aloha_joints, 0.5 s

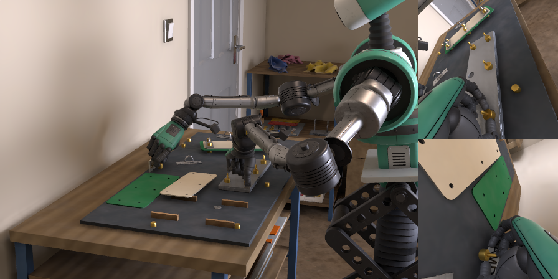R joints 70 12 -58 54 75 -52 -73, 682 8 19, 47 -1 -88, 1 100 0, 13, tips 17 27 107, 17 66 108, 6 43 74, -10 40 66, -21 39 60. L joints 42 62 -51 128 74 -58 -17, 383 107 22, 1 0 -100, -34 94 0, 7, tips 18 -31 107, 18 -61 108, 7 -45 62, -10 -43 56, -22 -42 51. Torso joints 229. Base. Camera -3 1742 600, 28 -92 -26, -96 -29 1
[0.741, 1.080, -0.887, 2.228, 1.286, -1.015, -0.288, 0.08, 0.018, -0.031, 0.107, 0.018, -0.061, 0.108, 0.007, -0.045, 0.062, -0.010, -0.043, 0.056, -0.022, -0.042, 0.051, 1.228, 0.205, -1.016, 0.934, 1.309, -0.907, -1.269, 0.14, 0.017, 0.027, 0.107, 0.017, 0.066, 0.108, 0.006, 0.043, 0.074, -0.010, 0.040, 0.066, -0.021, 0.039, 0.060, 0.229, 0.000, 0.000, 0.000]

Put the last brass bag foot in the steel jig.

[0.775, 1.089, -0.857, 2.233, 1.332, -1.052, -0.280, 0.29, 0.016, -0.016, 0.108, 0.016, -0.077, 0.107, 0.007, -0.044, 0.070, -0.010, -0.041, 0.062, -0.022, -0.040, 0.055, 1.221, 0.199, -1.016, 0.922, 1.309, -0.898, -1.280, 0.11, 0.017, 0.025, 0.107, 0.019, 0.057, 0.108, 0.006, 0.043, 0.074, -0.010, 0.040, 0.065, -0.021, 0.039, 0.060, 0.229, 0.000, 0.000, 0.000]
